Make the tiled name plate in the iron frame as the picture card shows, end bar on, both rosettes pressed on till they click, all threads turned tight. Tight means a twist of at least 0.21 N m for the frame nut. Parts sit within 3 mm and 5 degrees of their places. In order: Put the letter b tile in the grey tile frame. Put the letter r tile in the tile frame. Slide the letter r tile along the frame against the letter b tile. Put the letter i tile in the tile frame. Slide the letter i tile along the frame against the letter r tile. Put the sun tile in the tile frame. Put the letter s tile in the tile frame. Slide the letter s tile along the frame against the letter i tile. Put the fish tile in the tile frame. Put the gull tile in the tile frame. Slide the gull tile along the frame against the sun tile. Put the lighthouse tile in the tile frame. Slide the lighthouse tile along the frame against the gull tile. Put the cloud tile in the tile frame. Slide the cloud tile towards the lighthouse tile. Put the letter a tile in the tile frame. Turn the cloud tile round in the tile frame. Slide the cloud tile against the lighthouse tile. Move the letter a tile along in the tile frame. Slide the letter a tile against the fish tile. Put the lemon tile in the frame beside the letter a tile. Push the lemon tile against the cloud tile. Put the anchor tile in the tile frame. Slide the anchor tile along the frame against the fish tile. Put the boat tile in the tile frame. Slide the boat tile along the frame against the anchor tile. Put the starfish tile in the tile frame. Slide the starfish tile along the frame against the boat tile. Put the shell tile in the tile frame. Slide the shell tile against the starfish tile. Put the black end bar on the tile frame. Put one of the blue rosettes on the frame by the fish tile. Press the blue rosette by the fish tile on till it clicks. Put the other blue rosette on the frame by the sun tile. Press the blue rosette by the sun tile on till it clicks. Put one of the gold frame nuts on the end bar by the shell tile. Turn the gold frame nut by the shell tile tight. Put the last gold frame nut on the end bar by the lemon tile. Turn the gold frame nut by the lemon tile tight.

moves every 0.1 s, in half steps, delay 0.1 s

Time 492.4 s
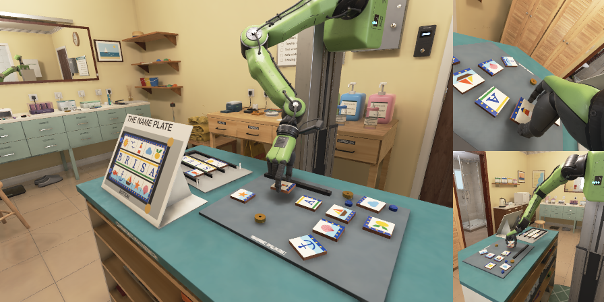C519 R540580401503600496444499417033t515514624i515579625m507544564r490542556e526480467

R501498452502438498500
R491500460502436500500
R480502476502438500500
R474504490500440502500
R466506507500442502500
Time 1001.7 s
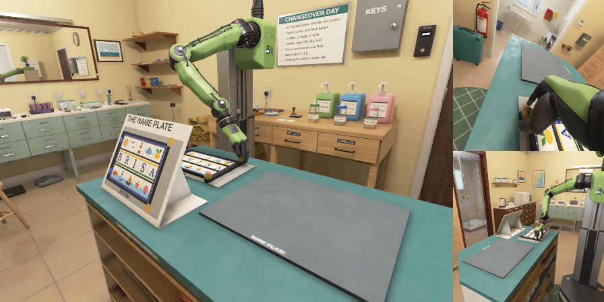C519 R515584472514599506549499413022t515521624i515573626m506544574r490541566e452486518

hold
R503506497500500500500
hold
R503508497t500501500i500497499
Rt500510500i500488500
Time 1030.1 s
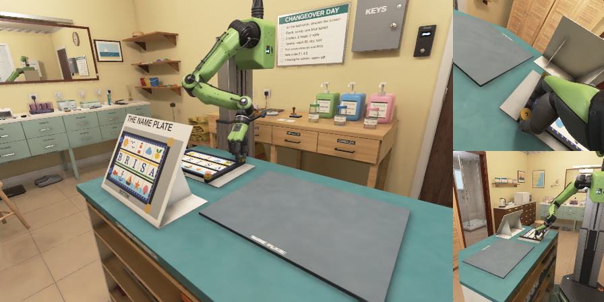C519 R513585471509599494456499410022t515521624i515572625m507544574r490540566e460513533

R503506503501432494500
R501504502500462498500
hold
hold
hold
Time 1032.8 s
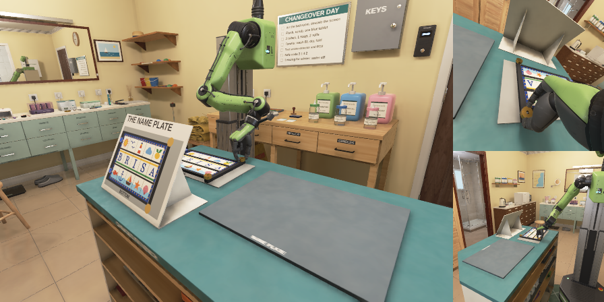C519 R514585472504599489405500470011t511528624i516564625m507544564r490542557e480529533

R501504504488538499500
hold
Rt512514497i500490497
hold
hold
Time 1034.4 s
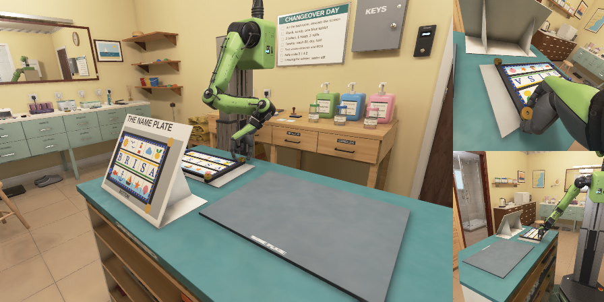C519 R514585472501598479400501500022t514520624i515571625m507544567r490541560e485532532

R504504501502492500500m499500505r500500503
R502504499510470502500m500500504
R501504496518442504500t501500500m500500502r500500501
R501504496521414507500
R503504497517398508500
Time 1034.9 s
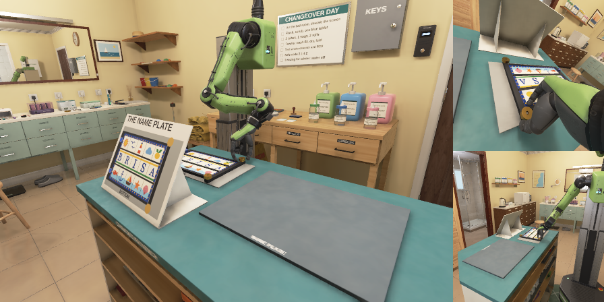C519 R514585472503599486402500480022t514521624i515572625m506544574r490540565e482530532

R502504499501394502500
R502506500491400494500
R501506504491416488500
R503506505493438488500
R503506503498468491500
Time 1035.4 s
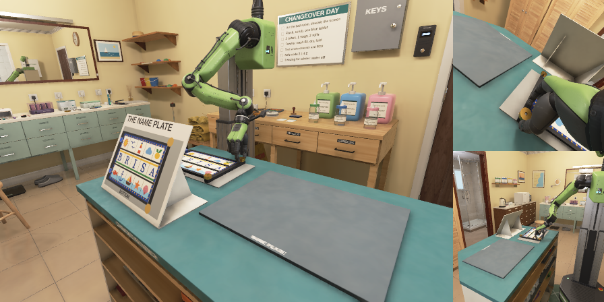C519 R513585472510599494452499412022t515521624i515572625m506544574r490540566e460514533

R503506503499490496500
hold
hold
hold
hold
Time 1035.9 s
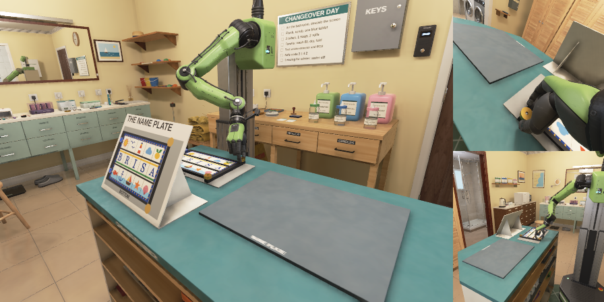C519 R514585472515599494465500406022t515521624i515572625m506544574r490540566e456508532

hold
hold
R503508507
hold
R501506504500500500500
hold
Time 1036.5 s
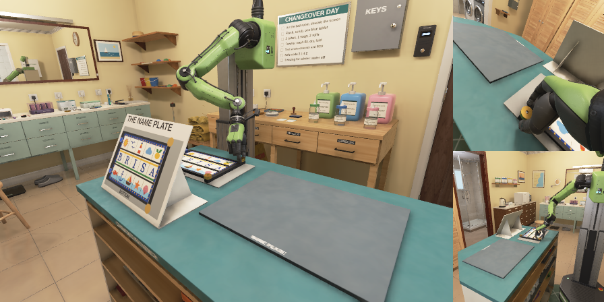C519 R514585472515599495465500406022t515521624i515572625m506544574r490540566e456508532

hold
Rt500503500i500498500
R499506504500500502500t500512500i500490500
Ri500490500
Rt500510500i500490500
R501506502t501505498i501497499
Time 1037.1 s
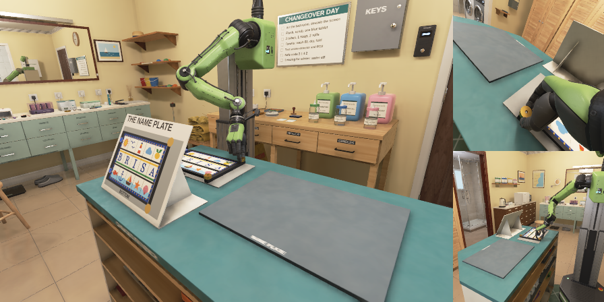C519 R514585472514599495465500406012t515527625i515566625m506544574r490540566e456508532

R501506502500502500500t501515495i502487495m500500497r500500497
R502506500501516504500t503524490i504478490
R502506500503534507500m500500497
R504506501507558514500t503528490i503477491m500500497r500500497
R504504501511580515500t505528490m500500497
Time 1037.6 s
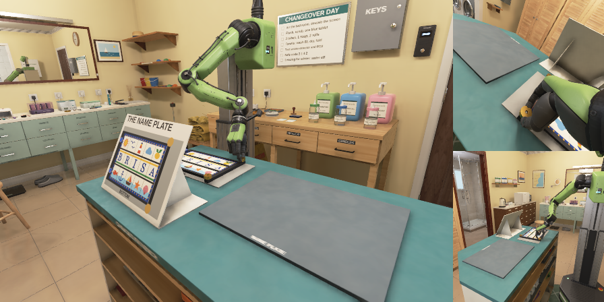C519 R513585472511599494454500411010t514528624i517563624m506544571r490540563e459513533

R503504503506594508500i503478492m500500497r500500497
R503504505495598497500t511528490m500500497r500501497
R505504503487586493500
R506504501485568494500t513525491m500500497r500501497
R506504499490538498500
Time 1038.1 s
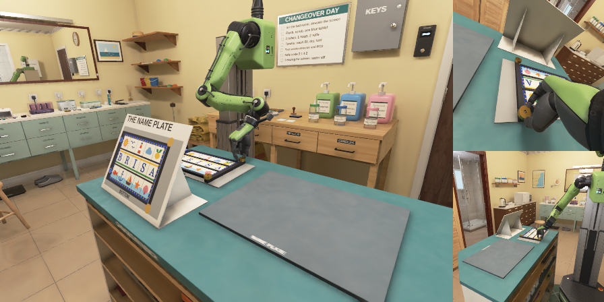C519 R513585473503599490406500467007t507532623i517562625m506544566r490541558e479529533

Rt509522492i503478491m500500497r500501498
R507504487498502500500
hold
hold
Rt510518493i504480491m500501500r500501500
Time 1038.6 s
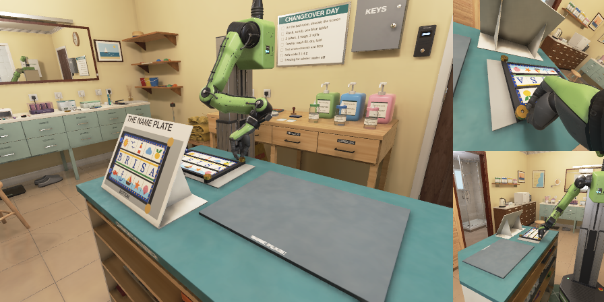C519 R513585474502599486401499484000t507540621i516557623m506544563r490542556e482531533

Rt510517494
Rt509509497i502488495m500500502r500500502
Rt508493502i500503500m500499507r500499505
Rt507482504i499513502r501497508
Rt508480504i499515502m500500509
Rt509482502i499513501r500499505
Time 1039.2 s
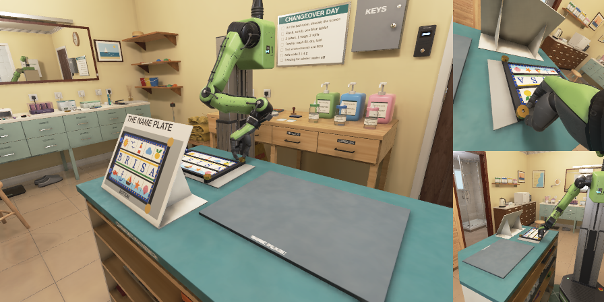C519 R513585474502599486401500484010t509530623i516565625m507543569r490541562e482531533

Rt505492500i500505500m500500503r500500503
Rt501499500i500500499m500500501
R501504502t499502500i500498500r500500501
Ri500499500
Rt499502500
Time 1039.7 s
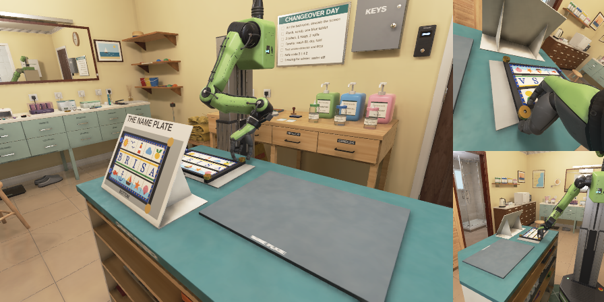C519 R513585473502599486401500484023t516520624i515573625m507543574r490540566e483531532

hold
hold
R504504501
R506504501
R508502500
hold
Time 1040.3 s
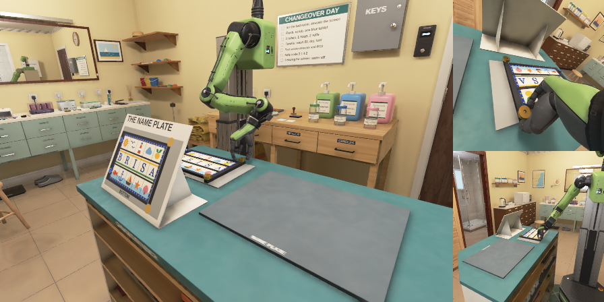C519 R513585473502599486401500483021t515521624i515572625m507543574r490540566e482531532

hold
hold
R505504495506474501500
R506504491512446503500
R504504491513418505500
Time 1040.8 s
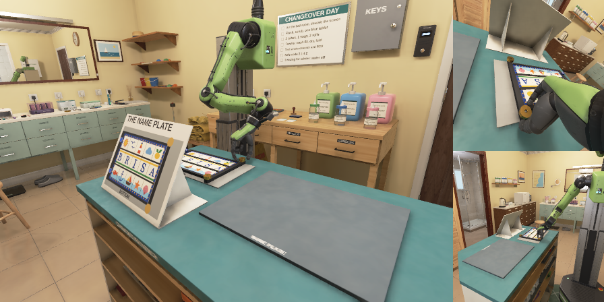C519 R514585472503599489404500472021t515521624i515572625m507543574r490540566e482530532

R503506495511404507500
R502506500500412500500
R503506505490432491500
R505506505492462490500
R505506503
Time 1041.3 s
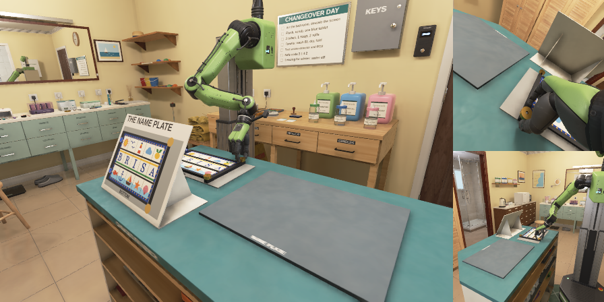C519 R514585472508599494444500417021t515521624i515572625m507543574r490540566e465519534

R503506503499498498500
R503506503
hold
hold
hold
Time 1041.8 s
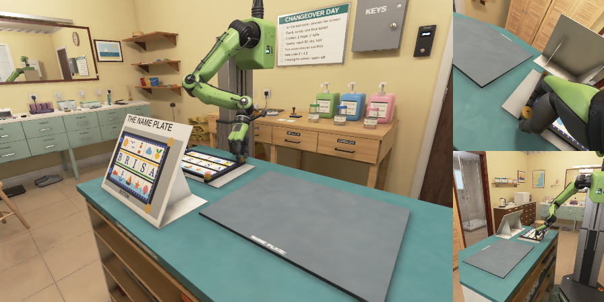C519 R514585472510599493446500416021t515521624i515572625m507543574r490540566e462516534

hold
hold
hold
R501508502
hold
R501508502
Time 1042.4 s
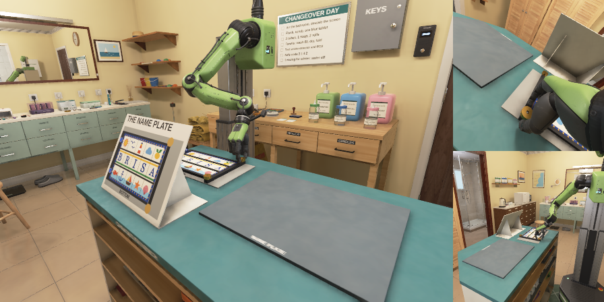C519 R514585472510599493446500416021t515521624i515572625m507543574r490540566e462516534

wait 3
R501506504t500504500i500496500
R499506504
R501506502500500502500t500504500i500496500
Rt500504500i500496500
Rt500504500i500496500
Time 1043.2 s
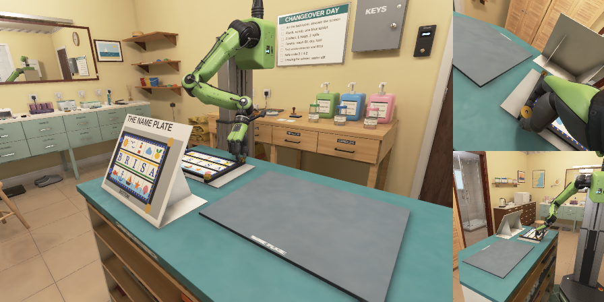C519 R514585472510599494446500416016t515525624i515569625m507543574r490540566e462516534

R501506502500504502500t500499500i500496500
R502506500504526507500t500501500i500499500
R504506499508550510500t501514496i502487496m500500499r500500499
R506506501505576503500t503529490i504475490m500500497r500500497
R505506503497594497500t505537485i506468485
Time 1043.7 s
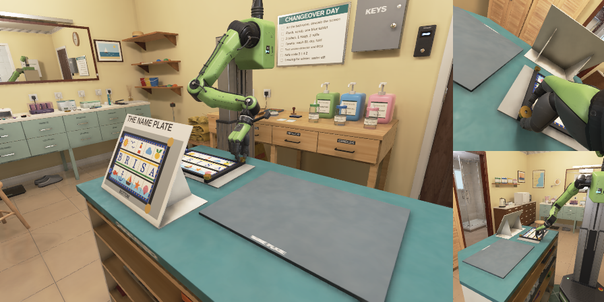C519 R513585472504600496428500431012t514527624i516564625m507543573r490540566e468522534

R505504503489590495500m500500497r500500497
R503504505486572497500t509534486m500500497r500500497
R503504505490544498500t513533486i506469485m500500497
Rm500500497r500500497
hold
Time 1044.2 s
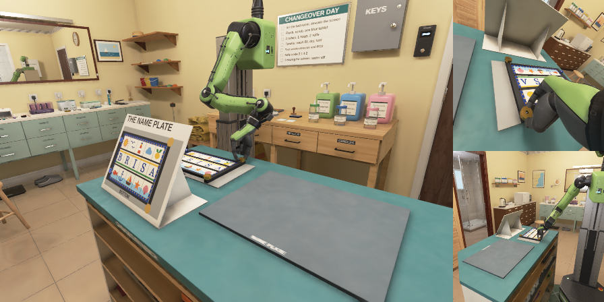C519 R514585472503599485401500483008t506530623i516563624m507544568r490540561e483531532

Rt517533486i505470486m500500497r500501497
Rt513525491i503476490
Rt505509498i501492497m500500501r500500501
Rt500499500i500501500
Rt500498500i501502500
Rt501497500i500503500
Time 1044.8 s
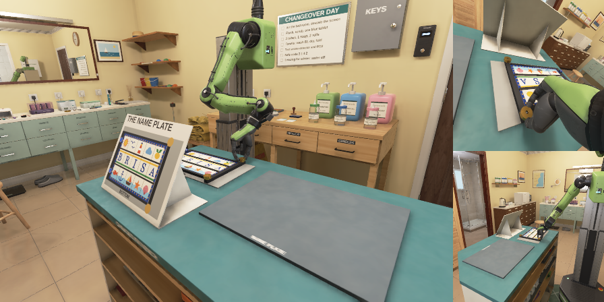C519 R514585472503599485401500483009t505530623i517564625m507544567r490541559e483531532

Rt500496500i500503500
Rt504493501i499507501m500500503r500499503
Rt507494501m500500505r500499504
Rt507496501i499503500m500500505r500500505
Rt505499501
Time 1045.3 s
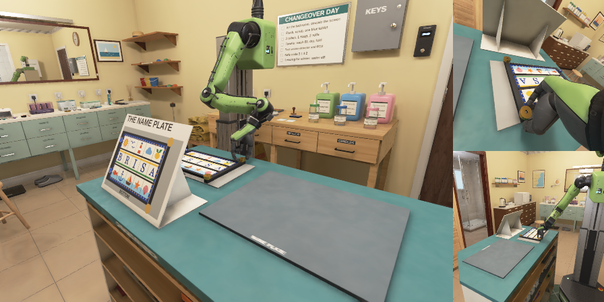C519 R514585472502599485401500484020t509523624i516572626m507543570r490540562e483531532

Rm499500502
Rt502500500r500500501
Rt501500500
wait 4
R504504499
R505502497
hold
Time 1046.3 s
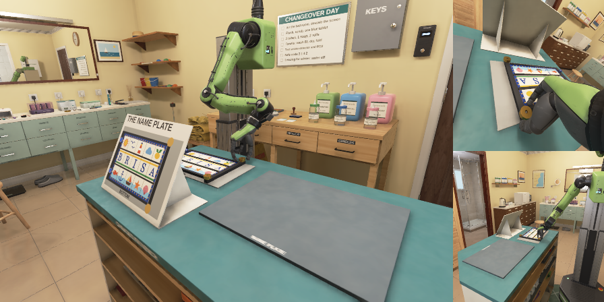C519 R514585472502599485401500484021t515521624i515572625m506543574r490540566e483531532

hold
hold
R502506499506478501500
R503506497510454502500
R501504496513430505500
R502504499511416507500
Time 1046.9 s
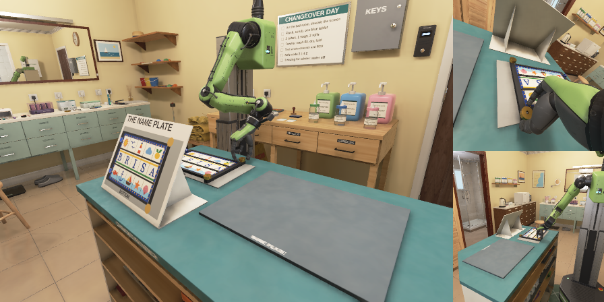C519 R514585471503599489405500469021t515521624i515572625m506543574r490540566e480529532

R502504500503422503500
R503506503497440497500
R505506503495466495500
hold
hold
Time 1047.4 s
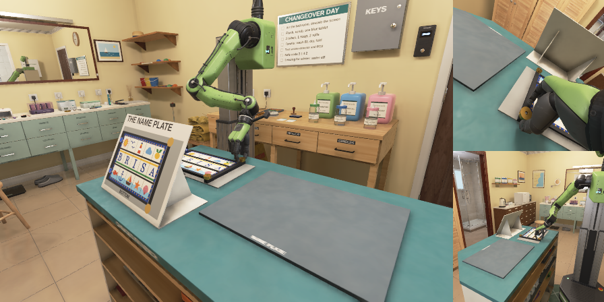C519 R514585471506600495436500423021t515521624i515572625m506543574r490540566e466520534

hold
hold
hold
hold
hold
R503508503
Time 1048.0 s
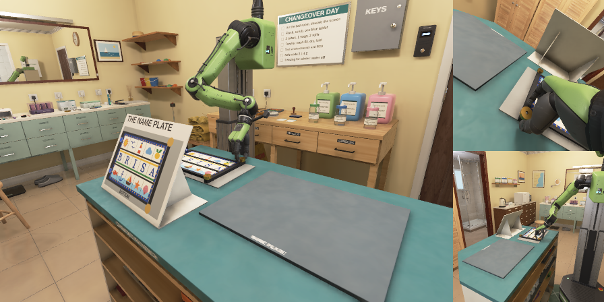C519 R514585471507600494437500422021t515521624i515572625m506543574r490540566e466520534

hold
hold
R501506502
hold
Rt500504500i499497500
R503506503501500502500t500505500
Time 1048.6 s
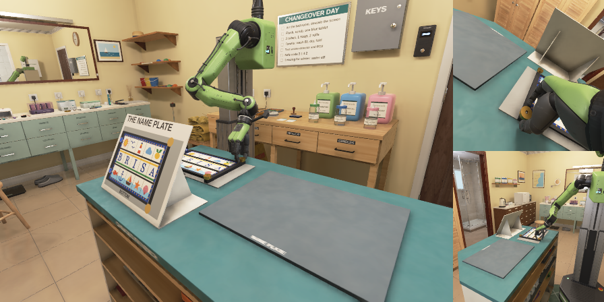C519 R514585472507600494437500422021t515521624i515572625m506543574r490540566e466520534

R503506503501498502500i500496500
Rt500504500i500496500
R503506503t500499500i500496500
Ri500496500
R504506501500502500500i500496500
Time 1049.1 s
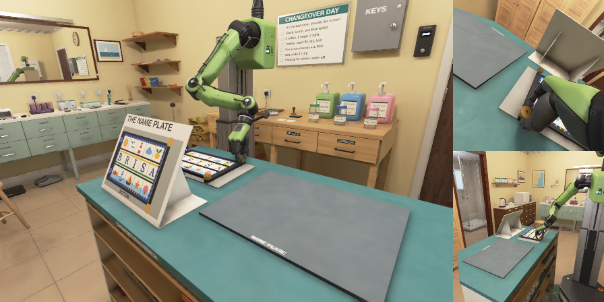C519 R514585472506600495438500422015t515526625i515568625m506543574r490540566e466520534

R504506501501510502500i500495500
R504506501503524505500t501508499i501494499
R503506503501552502500t502519495i503484494m500500497r500500497
R503504503496576499500t502523493i503480492
R505504503493576496500t503518495i502485495m500500497r500500497
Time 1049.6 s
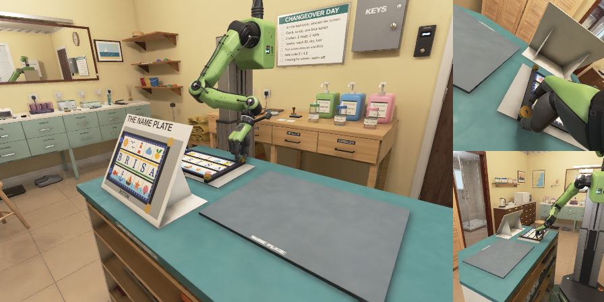C519 R513585472504600496424500435012t514526624i516563625m506543573r490540565e472524534

R505504503491562496500t504515496i501487496m500500497r500500497
R503504505492536498500t508518495i502484494m500500497
Rt509521494i502479492m500500497r500500497
Rt510524492i503476490m500500497r500501497
R504504501t511528490i505474489m500500497
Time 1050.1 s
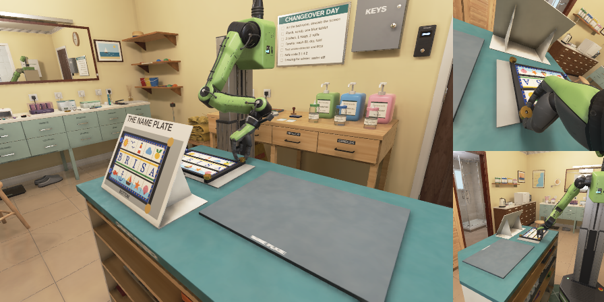C519 R514585472503599488404500473010t510528623i516563625m506544568r490540560e481530532

Rt509523493i504479492
Rt503508498i501493498m500500501r500499501
Rt500499500i500501500m500500502
Rt500498500i499502500
Rt500497500i499503500
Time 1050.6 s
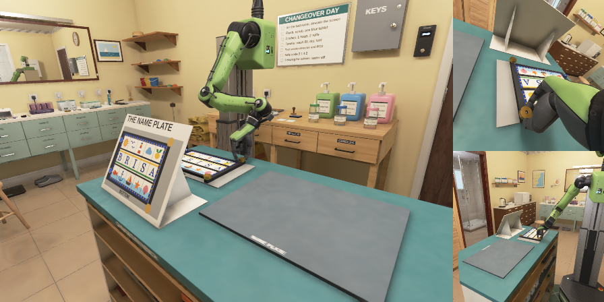C519 R514585472503599488404500473012t509527624i516564625m506543567r490540559e481530532

Rt501496500i500504500
Rt503495500i500506500m500500502r500500503
Rt504496500m500501504r500500505
Rt504498501r500500505
Rm500501503r500500504
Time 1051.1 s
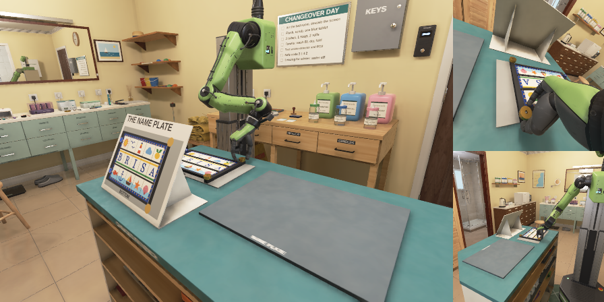C519 R514585472503599488404500473021t513521624i515571625m506544570r490540563e481530532

Rm500500502
Rm500500502
Rt501500500
Rm500500502
hold
Rm500499501
hold
R504504499
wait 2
R504504501
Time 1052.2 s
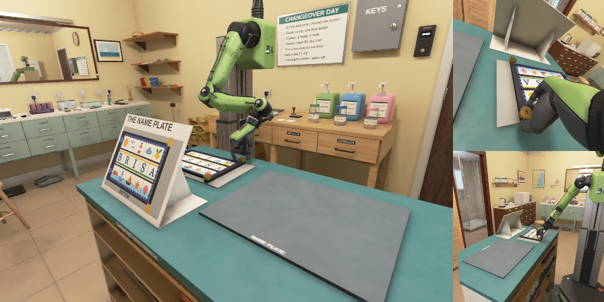C519 R514585472503599488404500473022t515521625i515572625m506543574r490540566e481530532

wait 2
R504504499506478501500
R505504497509454504500
R503504497509428504500
R502506499503414503500i500500501
R501506502497422497500
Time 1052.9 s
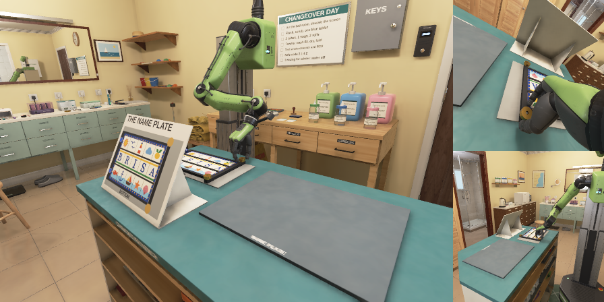C519 R514585471504600495420500440022t515521625i515572625m506543574r490540566e475527533

R503506505492442492500
R503506505494468492500
hold
hold
hold
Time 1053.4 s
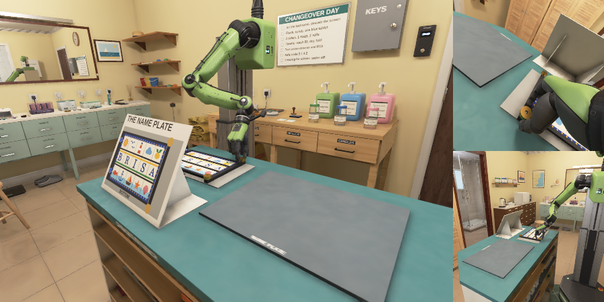C519 R514585472509599494446500416022t515521625i515572626m506543574r490540566e462516534

R503508503500500500500
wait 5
R501506502
hold
hold
hold
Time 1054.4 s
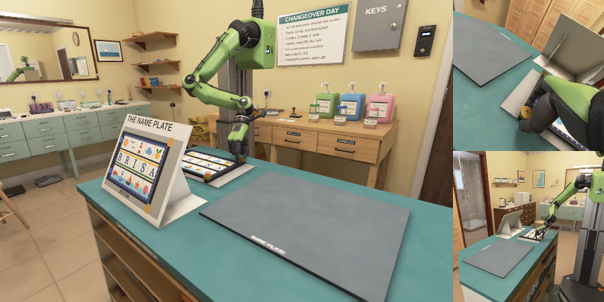C519 R514585472509599494446500416022t515521625i515572626m506543574r490540566e462516534

Rt500506500i500493500
R501506504499500498500
Ri500493500
Rt500505500i500493500
Rt500506499i500491498
R503506503500502500500t501520494i503479492m500500498r500501498
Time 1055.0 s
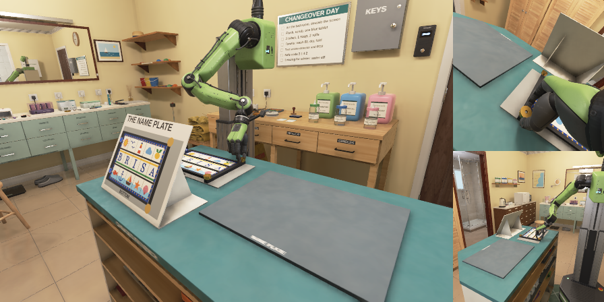C519 R514585472511599493446500416013t515526625i515566627m506543574r490540566e462516534

R503508503501510502500t503532487i506467484m500500497r500500497
R504506501505524505500t504535484i507465482m500500497
R506506501506552508500t504532487i506468485m500500497r500500497
R508504500505576505500t506532487m500500497r500500497
R511504498500576500500t509532486i506469485m500500497
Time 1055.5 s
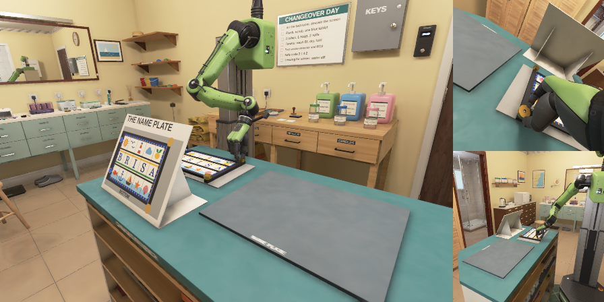C519 R513585473505600494426500432006t511531623i516561625m506543570r490540562e467521534

R511504498495562497500m500500497r500500497
R508504500495536497500t514531487m500500497
R508504500498516500500
R509504498500504500500t518530487m500500497r500501498
hold
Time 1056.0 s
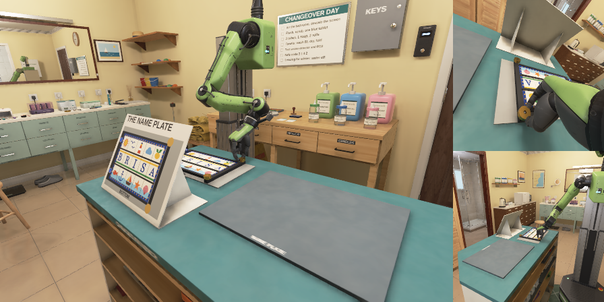C519 R513585473503600491407500464004t505533622i516560625m507543566r490540559e478529533

Rt515523492i504476490
Rt502504499i501495498m500500501r500499501
Rt491481506i499508502m500500502r500499502
Rt496472507i499517502m500500504r500499505
Rt502470506i499520502r500499505
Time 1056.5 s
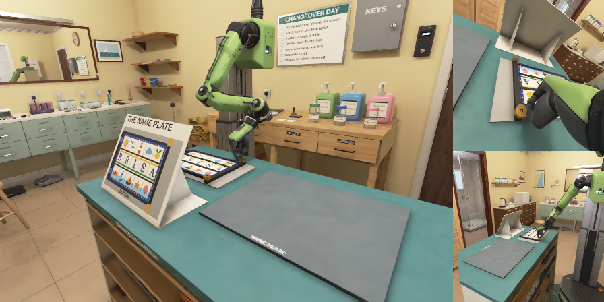C519 R513585473503600491407500464000t508544619i516559624m507543566r490540559e479529533

Rt509474504i499518501m500498504r500500505
Rt505492501i499505500m500500506r500500504
R500504502t503502500i500498500
Ri500495500
Rt500504500m500501502
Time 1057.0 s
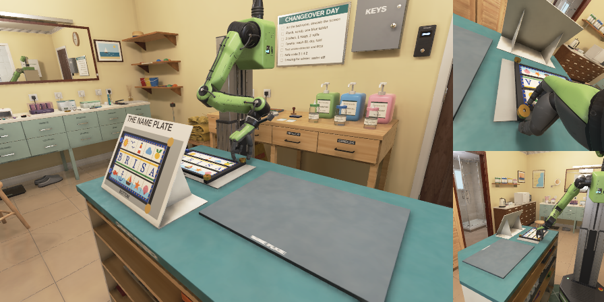C519 R513585472504599491407500464025t515519624i515574625m507543573r490540565e479529533

Rt500502500
hold
hold
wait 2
R506504499
R509504498
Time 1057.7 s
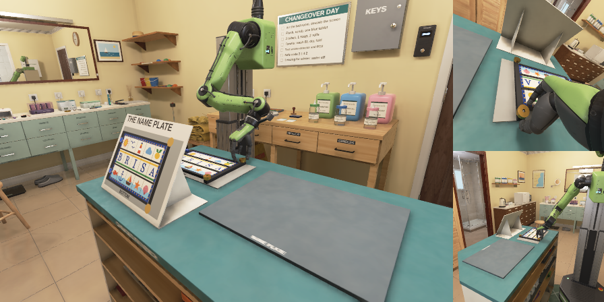C519 R513585472504599491407500464022t515521624i515573626m507544574r490540565e479529533

R506504499
R504504501
hold
hold
R506504493505470503500
R507506487507440504500
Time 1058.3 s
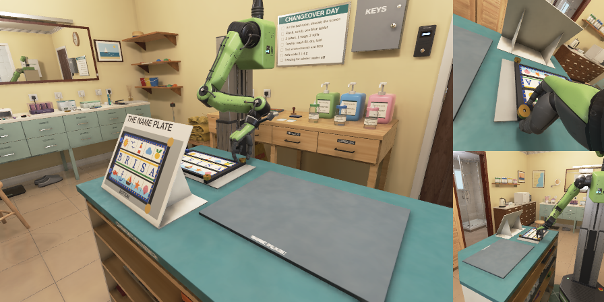C519 R514585472504600491407500462022t515521624i515573626m507544574r490540565e479529533

R506506491500428500500
R502506499493432494500
R503504503493456494500
hold
hold
